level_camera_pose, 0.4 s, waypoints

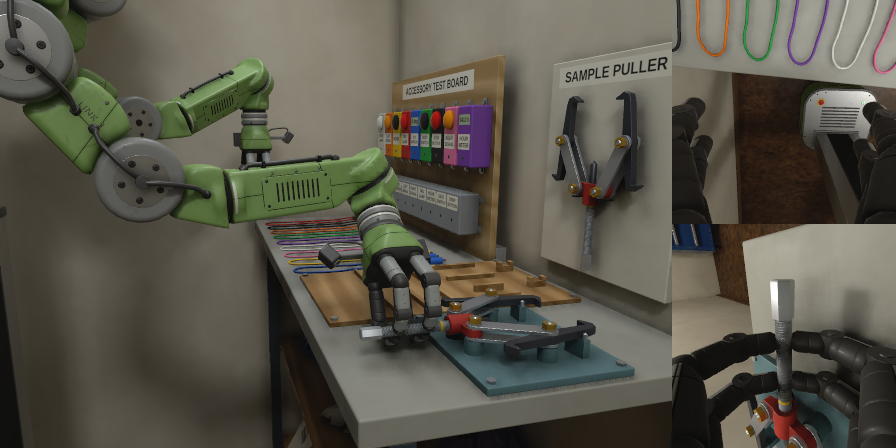R 88 238 557, 18 66 -73, -16 75 64, 7, tips 18 -11 130, 18 12 130, -18 12 130, -18 -11 130. L -187 140 1194, 0 100 0, 31 0 -95, 126, tips 18 74 147, 18 -74 147, -18 -74 147, -18 74 147. Base. Camera 259, 0 18 98, 100 1 0
R522560389518566427484575564007t500500500i500500500m500500500r500500500 L453535549500600500531500405126t500500500i500500500m500500500r500500500 B500500500

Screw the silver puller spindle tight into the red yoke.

R521561391500600498477502597000t500507495i500489493m500489493r500510494 L453535548500600500531500405126
